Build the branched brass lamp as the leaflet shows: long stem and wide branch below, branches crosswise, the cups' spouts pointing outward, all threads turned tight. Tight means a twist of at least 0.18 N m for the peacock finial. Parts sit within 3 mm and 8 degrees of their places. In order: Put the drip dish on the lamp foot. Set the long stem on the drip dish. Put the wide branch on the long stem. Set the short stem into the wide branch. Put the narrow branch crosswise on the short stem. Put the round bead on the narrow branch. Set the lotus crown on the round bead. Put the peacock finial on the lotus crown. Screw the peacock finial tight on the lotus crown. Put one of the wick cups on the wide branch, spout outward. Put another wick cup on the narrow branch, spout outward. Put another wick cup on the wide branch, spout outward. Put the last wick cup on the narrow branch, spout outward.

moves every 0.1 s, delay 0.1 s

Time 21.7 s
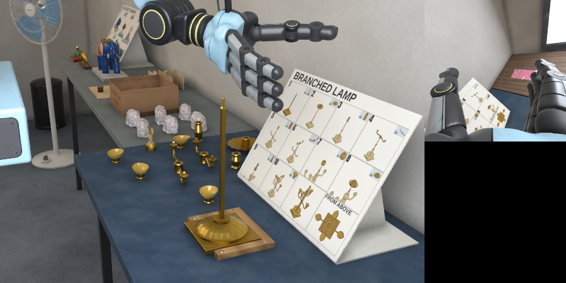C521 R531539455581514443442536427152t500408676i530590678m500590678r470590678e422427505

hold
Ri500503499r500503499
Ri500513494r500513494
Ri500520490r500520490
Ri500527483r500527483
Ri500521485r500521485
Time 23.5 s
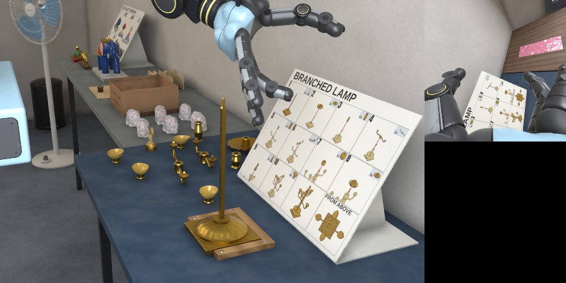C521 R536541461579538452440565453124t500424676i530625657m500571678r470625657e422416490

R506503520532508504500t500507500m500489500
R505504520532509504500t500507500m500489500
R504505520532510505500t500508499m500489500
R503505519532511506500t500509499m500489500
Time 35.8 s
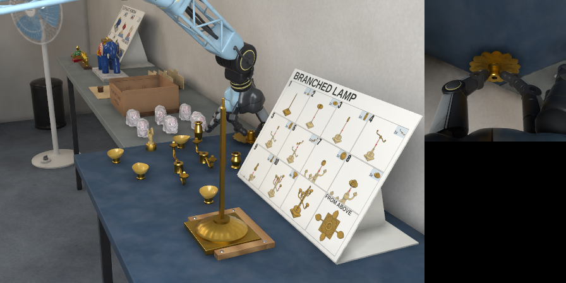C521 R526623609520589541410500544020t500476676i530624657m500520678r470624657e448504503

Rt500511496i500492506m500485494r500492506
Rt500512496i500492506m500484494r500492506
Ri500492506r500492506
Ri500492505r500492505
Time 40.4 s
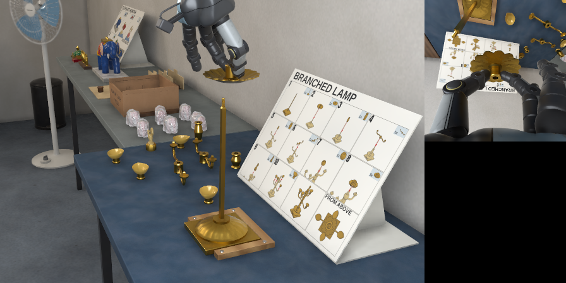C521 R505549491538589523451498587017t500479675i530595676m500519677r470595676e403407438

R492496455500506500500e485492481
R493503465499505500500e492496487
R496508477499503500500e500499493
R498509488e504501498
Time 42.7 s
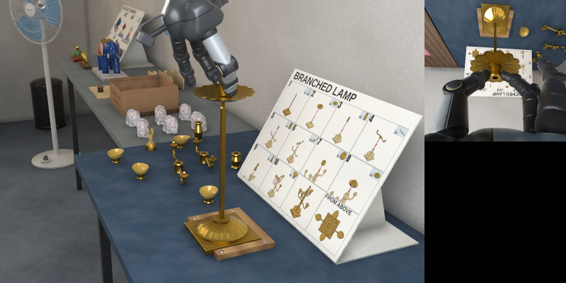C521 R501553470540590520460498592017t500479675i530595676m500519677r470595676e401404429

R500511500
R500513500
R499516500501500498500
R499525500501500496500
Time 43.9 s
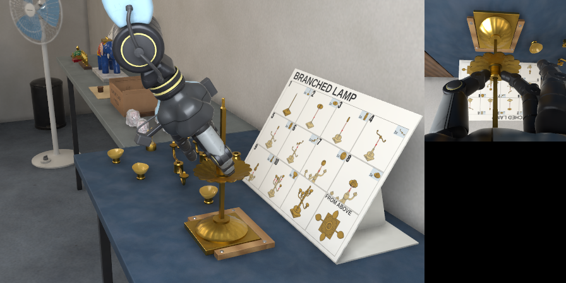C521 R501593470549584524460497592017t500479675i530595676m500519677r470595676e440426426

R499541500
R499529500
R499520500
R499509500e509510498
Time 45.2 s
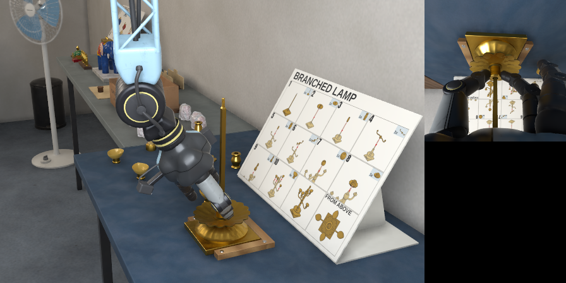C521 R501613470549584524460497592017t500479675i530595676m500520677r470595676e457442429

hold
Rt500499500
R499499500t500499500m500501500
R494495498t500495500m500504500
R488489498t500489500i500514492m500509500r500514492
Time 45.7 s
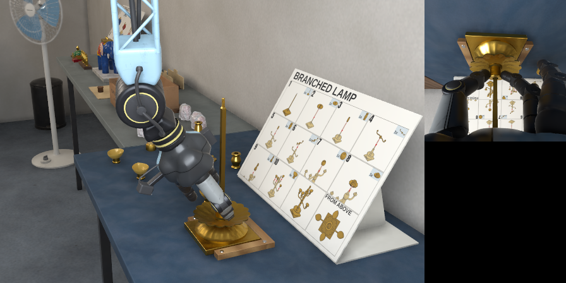C521 R501613470549584524460497592021t500477676i530595676m500522678r470595676e457442429

R482485503t500487500i500517491m500512500r500519489
R479484509t500487500i500517490m500513500r500520488
R482488513501501502500t500490500i500516489m500510500r500516488
R488491513503503505500i500512490r500511491
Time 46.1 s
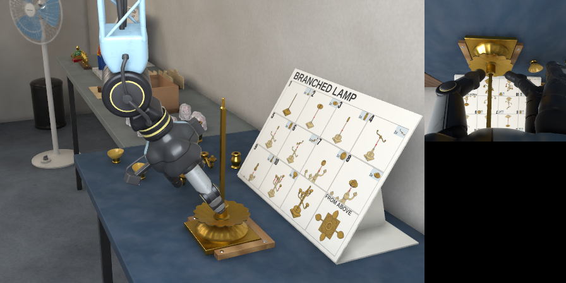C521 R494608471549584524460497592045t500465676i530611668m500533678r470613667e452437430

R491494516506506508500i500509492r500507494
R493494520508508511500r500504497
R493494525509508513500
R494495528508509514500i500505496
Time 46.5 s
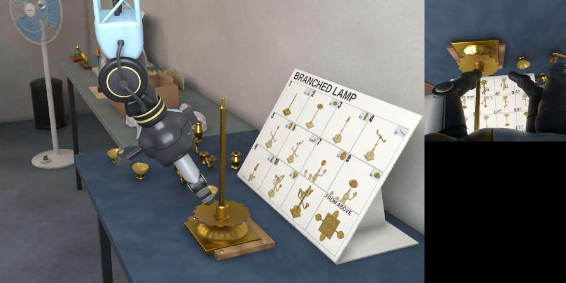C521 R489605478543586527468487594057t500459676i530619662m500539678r470624657e449434430

R494495529508509515500
R495495532508509515500
R497495532507510515500i500504496
R497496534506510516500
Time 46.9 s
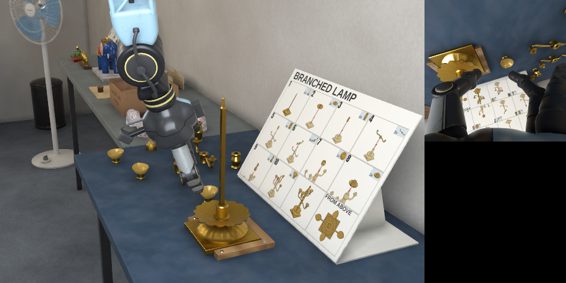C521 R487603490529590532485471595057t500459676i530622659m500539678r470624657e448433428

R497496539505511516500
R498496541505511515500i500504496
R499496544503512513500
R499496546502512513500
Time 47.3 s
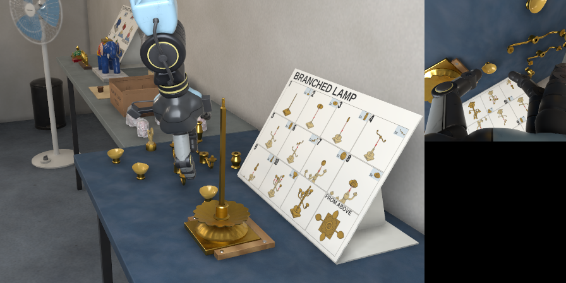C521 R485601505514592535507463593057t500459676i530621660m500539678r470624657e448434436

R499496549500512512500e489505544
R500496549499513511500e489508542
R501496551498514510500e489510542
R500496554497514509500e489512542
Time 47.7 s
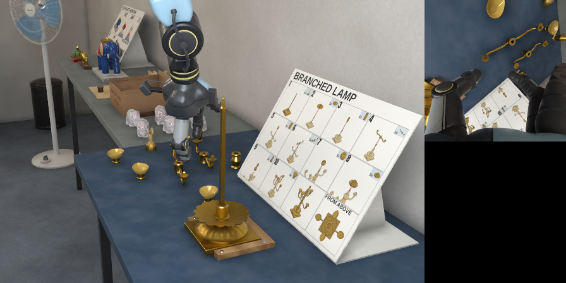C521 R485600525504594534530466589057t500459676i530622660m500539678r470624657e444436453

R501497556496514508500e490515543
R501498556495515507500e489517543
R501498557494516506500e488520543
R501498557493516505500e485522545
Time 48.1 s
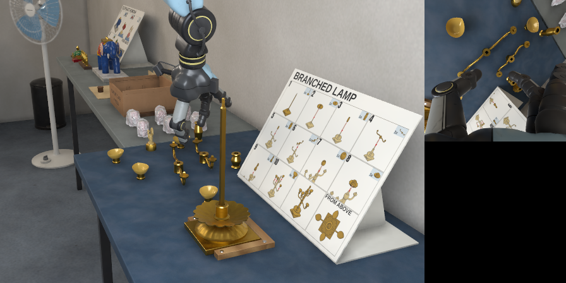C521 R485599547499596529552476582057t500459676i530622660m500539678r470624657e439443471

R502498556493516504500
R501499556493517503500
R501500556492517502500
R502500556492517501500
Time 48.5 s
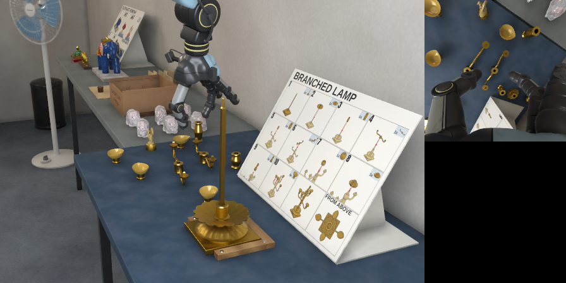C521 R486598570497598519571489570057t500459676i530622660m500539678r470624657e432453491

R503501552492516500500
R502502548493516500500
R502504543494515500500
R502505536494514499500
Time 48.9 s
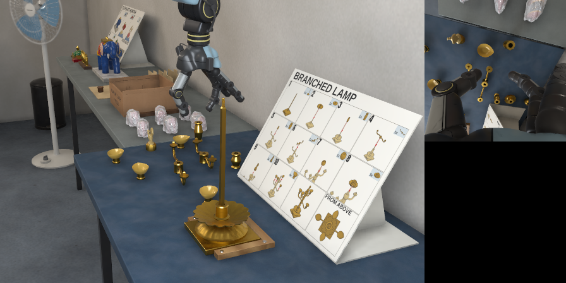C521 R486598592498600507586498552057t500459676i530622660m500539678r470624657e425471509

R502508529495511499500
R501510523497507499500
R502514517499503499500
R501516512
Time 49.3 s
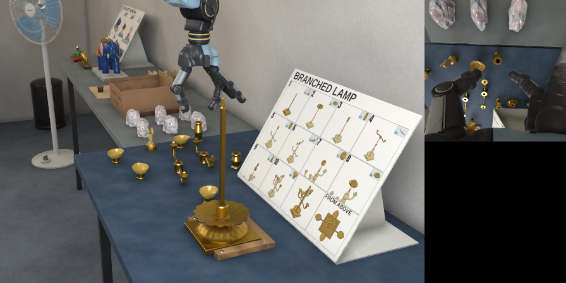C521 R487601604499600500593501537057t500459676i530622660m500539678r470624657e423490518

R500515507
hold
R501502500
hold
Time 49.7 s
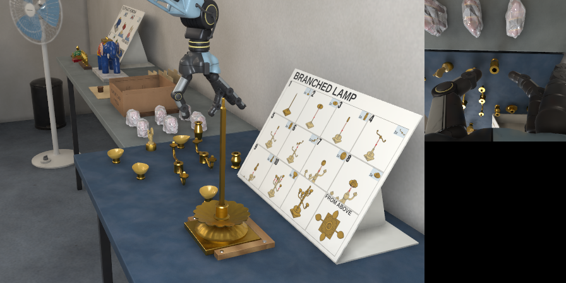C521 R487607608500600499593500536057t500459676i530622660m500539678r470624657e423498520

R500500500
hold
hold
hold
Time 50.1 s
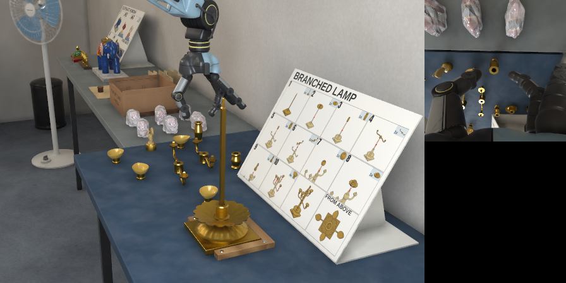C521 R487607608500600500593500537057t500459676i530622660m500539678r470624657e423498520

R500505499t500503500i500503497m500498500
R500511499t500506500m500494500
R500518498t500510500m500491500
R500521499t500511500m500489500
R500522499t500512500m500489500
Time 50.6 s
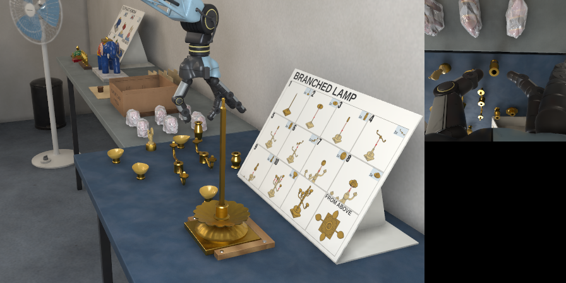C521 R487611608500600500593500537047t500464676i530621660m500534678r470624657e424500520

R500520500t500512500m500489500
R500516500t500501500m500499500
R500511499t500503499i500503498m500495499r500498502
R500505500t500506497i500499501m500490496r500494505
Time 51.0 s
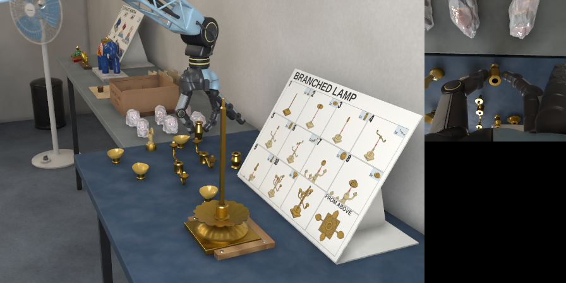C521 R487619608500600500593500537024t500475676i530621660m500523678r470624657e425506521

Rt500512496i500495504m500483494r500493506
R500500500i500492506r500492506
Rt500510497i500492506m500486495r500492506
Rt500510497i500492506m500485495r500492506
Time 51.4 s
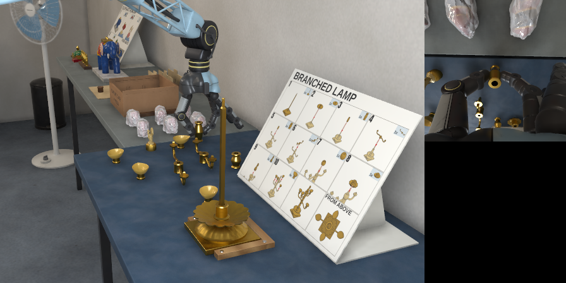C521 R487621608500600500593500537018t500478674i530617664m500519676r470617663e425507521

Ri500492505r500492505
Ri500492505r500492505
Rt500510497i500494504r500492505
Ri500493504r500492504
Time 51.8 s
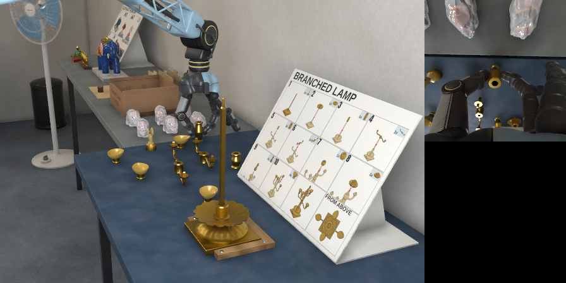C521 R487621608500600500593500537018t500478675i530607670m500519676r470607670e425506521

hold
Ri500498501r500496502
Ri500498501r500495502
R500498500
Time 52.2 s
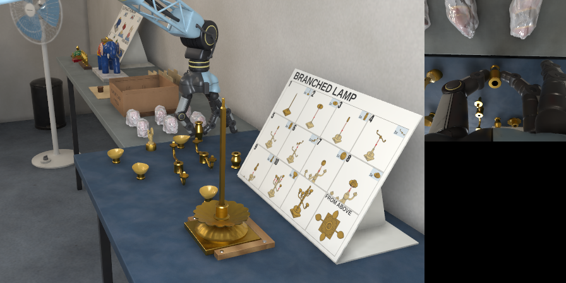C521 R487620608500600500593500537018t500478675i530601674m500519676r470599675e425506521

R500492499
R501484496
R501472489500497500500
R502465480500494500500
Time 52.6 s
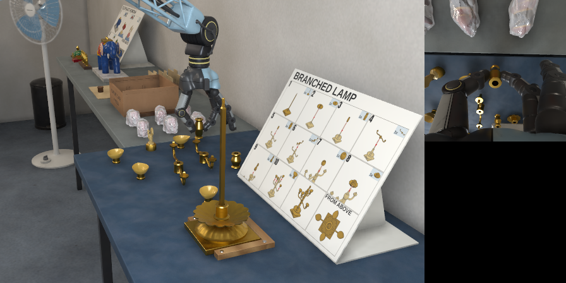C521 R487616607500600500593500537018t500478675i530599675m500519677r470595676e424503521

R503461470500492500500
R505463460500490500500
R505466455500488500500
R504469453500487501500
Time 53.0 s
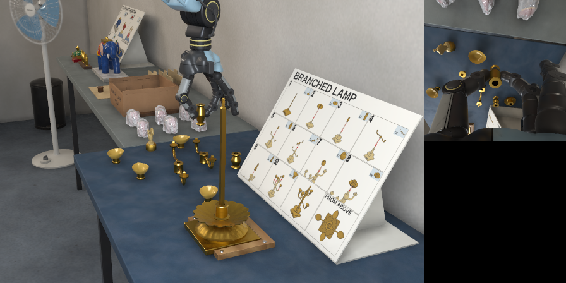C521 R489602593501600501588499548018t500478675i530599675m500519677r470595676e424481515

R505470452499486501500
R506471451499486500500
R505472451499487500500
R505473450499487501500e500462469
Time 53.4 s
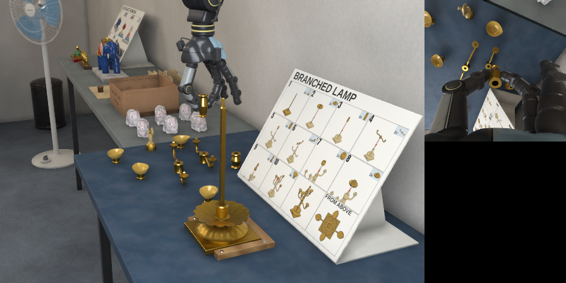C521 R491590574501600501576499565018t500478675i530599675m500519677r470595676e425460502

R506473450499487501500
R506474450499486501500
R505474451499486500500
R505475450499486500500
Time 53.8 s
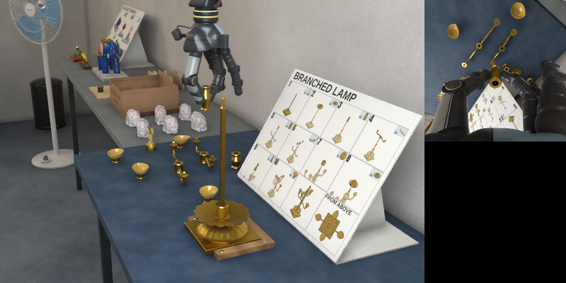C521 R493579553500600501562499578018t500478675i530599675m500519677r470595676e425444488

R505475450500487501500
R506475449500487501500
R507475449499486500500
R506475450499486500500
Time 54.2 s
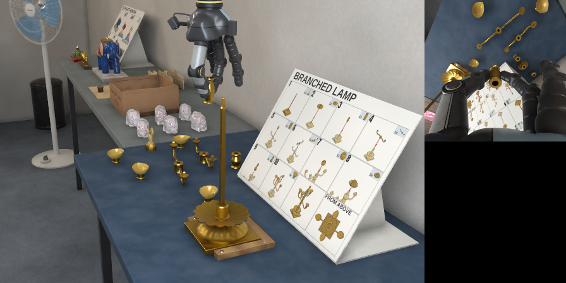C521 R495569533501600502546498589018t500478675i530599675m500519677r470595676e425432473

R505476450499486501500
R506477449499487501500t500511497i500498500m500484494
R506477449500486500500
R506477449500486500500i500498501
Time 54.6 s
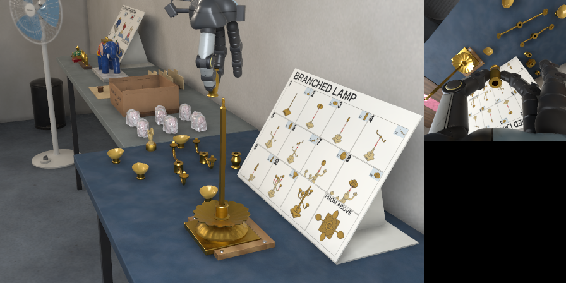C521 R497560512500600501527499596017t500478675i530598675m500519677r470595676e423422458

R505477448500486500500t500510496i500497501m500483494
R506478448499486501500
R506479449499486501500
R506480450499487500500
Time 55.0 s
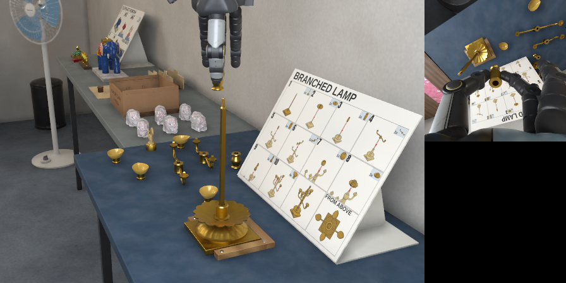C521 R499550491500600502506498600017t500479675i530594676m500519677r470595676e418415443

R505485454500488500500
R504491461500490500500
R503500474500493500500
R502507485499496500500
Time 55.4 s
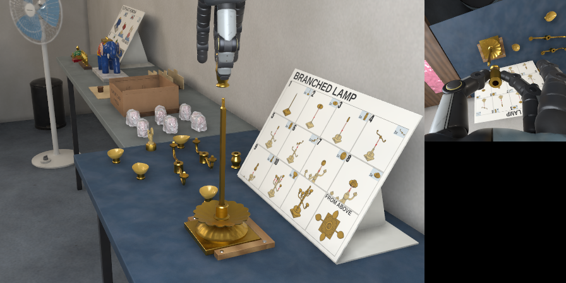C521 R501545473500600502490498599017t500478675i530594676m500519677r470595676e414411433

R500506494
hold
hold
R500499500
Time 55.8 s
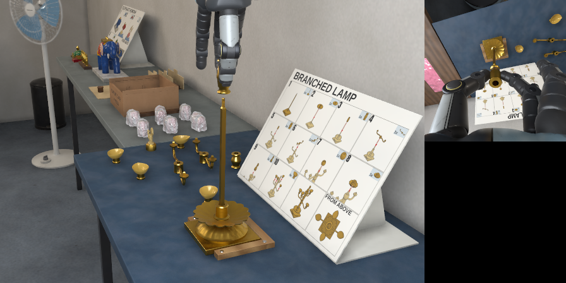C521 R501547470500600501488499599017t500478675i530594676m500519677r470595676e415411431

hold
hold
hold
R500504499501500500500
R499509498
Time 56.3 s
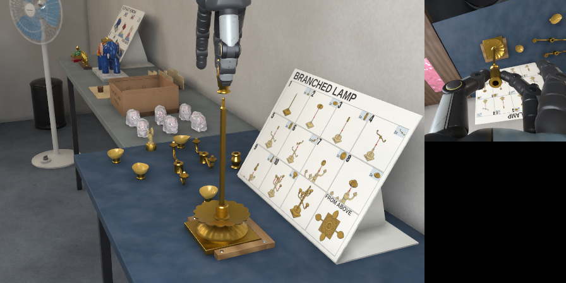C521 R502547470500600501488499599017t500478675i530594676m500519677r470595676e415411431

R499511498
R499511499
R500512500
R500512500
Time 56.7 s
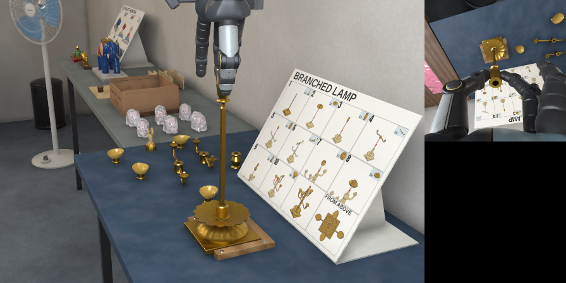C521 R501552470500600502488498599017t500478675i530594676m500519677r470595676e417412431

R500511500501500499500
R499511500501500497500
R498512499501500492500
R498514500501500488500
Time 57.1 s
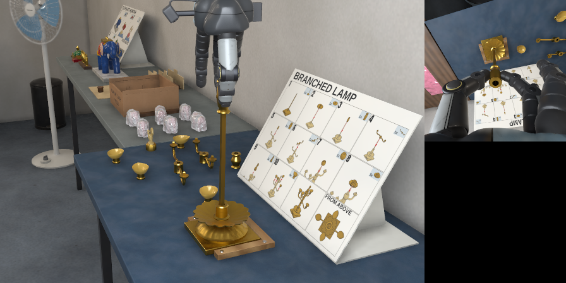C521 R501557470503600503488497599017t500478675i530594676m500519677r470595676e419413432

R497516500502500484500
R497518499502500482500
R497518499502500483500
R497517499502500484500
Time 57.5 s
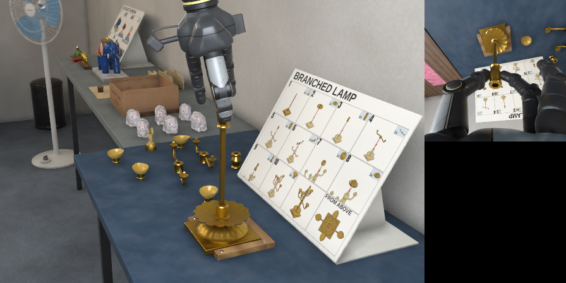C521 R501564470524597505487498599017t500478675i530594676m500519677r470595676e414411434

R497515499502500486500
R497513500501500488500
R498510500501501490500
R498510500501500491500
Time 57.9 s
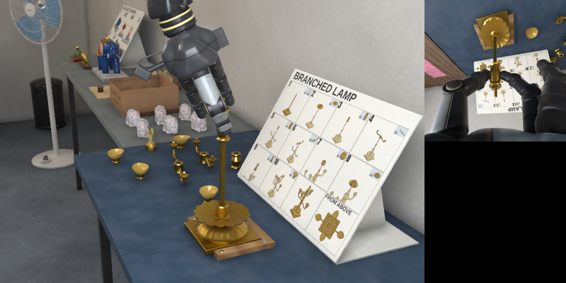C521 R500570470541591508487497599017t500478675i530594676m500519677r470595676e410411444

R498509499501500491500
R499510499501500490500
R498512499500501491500
R499519499500501494500
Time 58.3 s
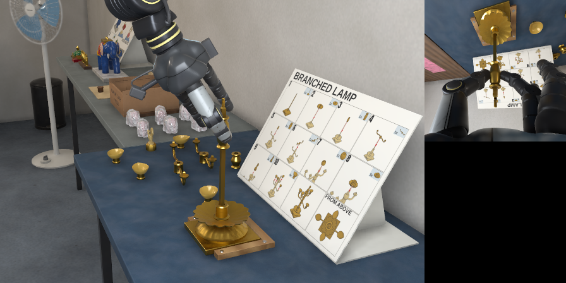C521 R500574470552585510487497599017t500478675i530594676m500519677r470595676e407414457

R500527499
R500539499
R499546499
R500545499
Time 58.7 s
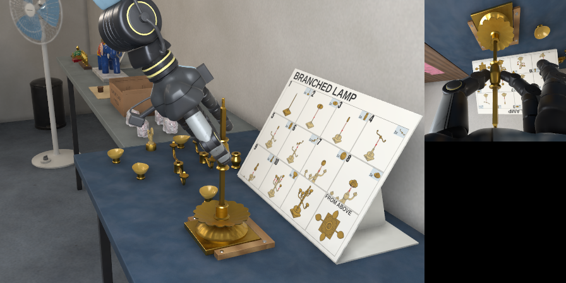C521 R500587470555583509488497599017t500478675i530594676m500519677r470595676e412423470

R500539499
R499529499
R500519500
R500509500
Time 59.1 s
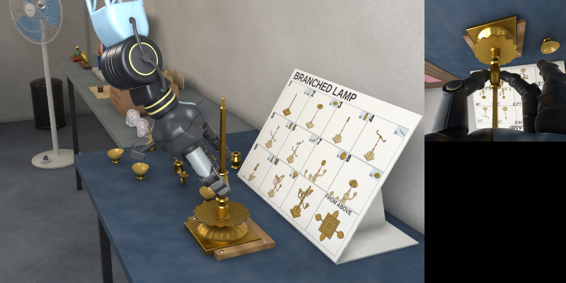C521 R500602470555583509488497599017t500478675i530594676m500519677r470595676e422436481

hold
hold
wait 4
R500500499t500507498m500488496
Rt500502499m500496499
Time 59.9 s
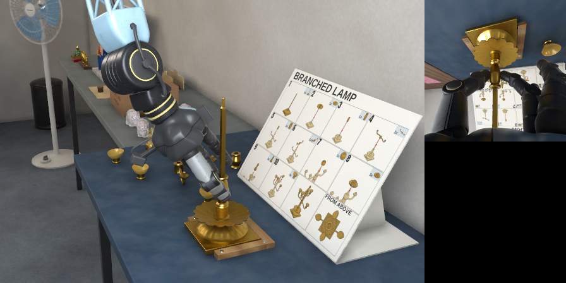C521 R500603470555583509488497599017t500478675i530594676m500519677r470595676e424438483

Rt500499500m500501500
hold
Rt500499500
R499500500t500499500m500500499
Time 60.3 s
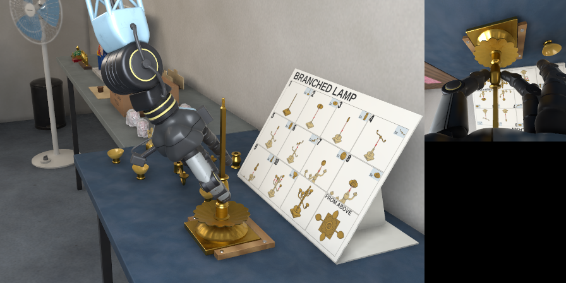C521 R500603470555583509488497599021t500477675i530594676m500521678r470595676e424438482

R493495500t500496500m500503500
R487490500499499500500t500492500i500511494m500508500r500511494
R478485503498497501500t500489500i500520489m500512500r500517491
R470485509497495502500t500489500m500512500r500517490
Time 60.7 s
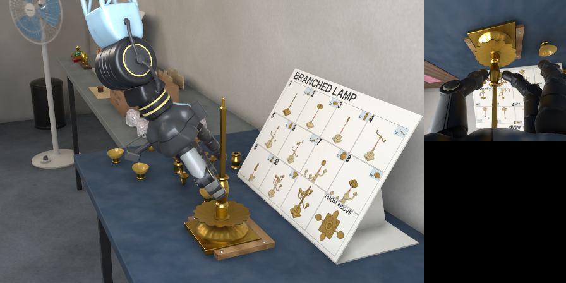C521 R497601470555583509487498599031t500472675i530600673m500526677r470600673e421436482

R469487520495492504500i500514491r500515490
R471492531493489506500i500512491m500504501r500513490
R478498541492486507500i500510492r500510492
R484501547493485508500r500506495
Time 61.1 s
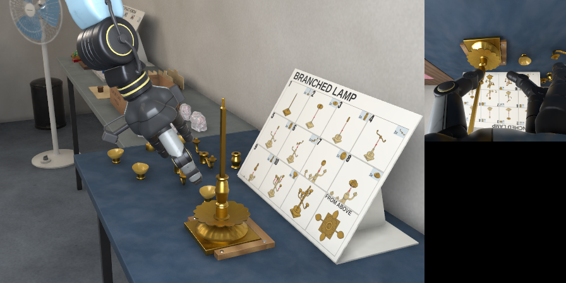C521 R484596479548587509474504596049t500463675i530620661m500536678r470620661e410429483

R489502551493484509500i500503497r500503497
R493503552493484508500
R495504552494484508500i500501499r500501499
R494506553495483508500
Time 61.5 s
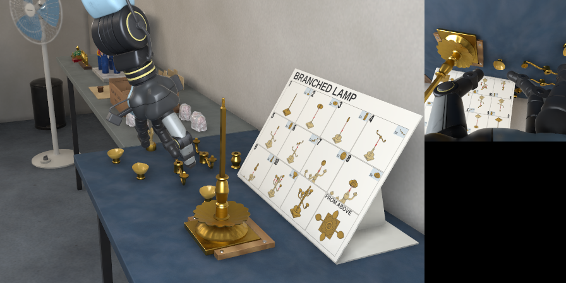C521 R479598500537593509452510587050t500463675i530624657m500536678r470624657e407428482

R496506551496483509500r500501500
R496507551496483509500
R498508552497483508500e538516489
R497510553498483508500e538521494
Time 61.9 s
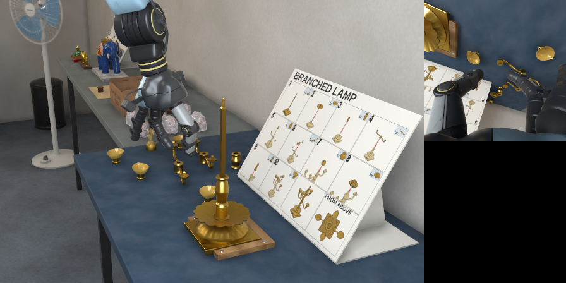C521 R477600521524597509432510572050t500463675i530625657m500536678r470626656e418431478

R497513552499483509500e540527496
R498515550499483508500e539531498
R499520542500485507500e535534502
R498523533500488505500e529533506
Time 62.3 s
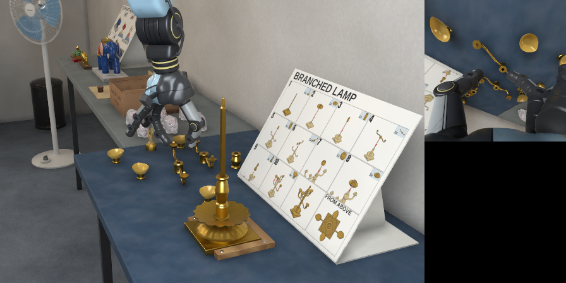C521 R476606542511599510415504553050t500463675i530625657m500536678r470625657e432441477

R499524520501493503500e520527507
R499521510501497502500e512519507
R500513502e506510504
Re502503501
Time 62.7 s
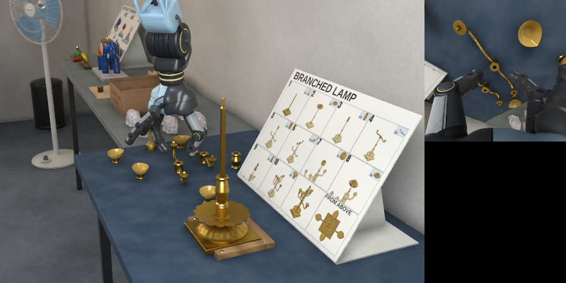C521 R475615550505599510411500546050t500463675i530625657m500536678r470625657e441452481

hold
hold
hold
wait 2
R500506500t500503501m500496500
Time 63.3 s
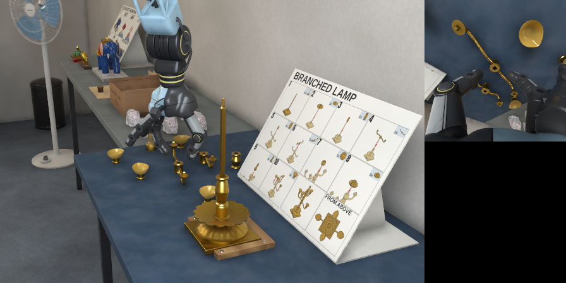C521 R475615550505599511411500546050t500463675i530625657m500536678r470625657e442453481

R499512499t500506501m500493500
R499517499t500509500m500490500
R500517500t500511500m500489500
R500515500t500512500m500488500
